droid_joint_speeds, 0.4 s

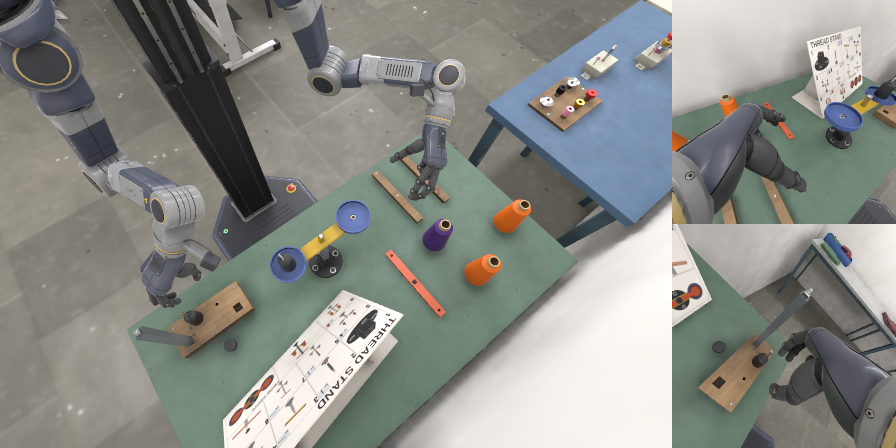R joints 85 12 -100 112 -26 -110 85, 364 -285 188, 1 2 -100, 18 -98 -2, 46, tips 15 16 125, 24 78 125, 6 77 125, -10 40 66, -21 39 60. L joints 53 21 -21 81 58 -93 -28, 454 274 203, -16 -59 -79, -96 26 0, 96, tips 15 11 124, 24 -103 125, 6 -104 125, -10 -40 66, -22 -39 60. Torso joints 691. Base. Camera 699 -112 900, -33 23 -92, 61 79 -1

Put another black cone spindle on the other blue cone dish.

[0.06, -0.10, 0.30, -0.22, -0.10, -0.05, 0.26, 0.52, 0.000, 0.000, 0.000, 0.000, 0.000, 0.000, 0.000, 0.000, 0.000, 0.000, 0.000, 0.000, 0.000, 0.000, 0.000, 0.00, 0.00, 0.00, 0.00, 0.00, 0.00, 0.00, 0.00, 0.000, 0.000, 0.000, 0.000, 0.000, 0.000, 0.000, 0.000, 0.000, 0.000, 0.000, 0.000, 0.000, 0.000, 0.000, 0.000, 0.000, 0.000, 0.000]
